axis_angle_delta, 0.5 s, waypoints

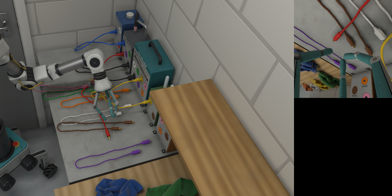R 342 -583 109, -15 -50 -85, 93 -36 5, 22, tips 0 -35 199, 7 4 199, -8 4 199. Base. Camera -438 -1157 1372, 59 30 -75, 58 -81 13

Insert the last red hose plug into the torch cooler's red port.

position: -2.1 -1.6 -6.9; rotation: 0.18 0.40 -0.90 6.4; thumb: 0.0 0.1 0.0; index: 0.0 0.0 0.0; middle: 0.0 0.0 0.0
base: 0.0 0.0 0.0
